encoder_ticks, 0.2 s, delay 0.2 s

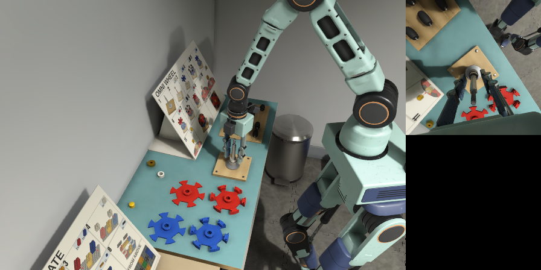R joints 31 35 4 125 -6 19 -67, 371 -180 61, 1 0 -100, -70 71 0, 42. Torso joints 409. Base. Camera 603 796 996, -10 -76 -65, -99 12 0
2404,2448,2091,3476,1981,2267,1284,42,409,0,0,2048

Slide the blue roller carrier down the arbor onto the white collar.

2408,2419,2096,3479,1983,2292,1282,42,409,0,0,2048
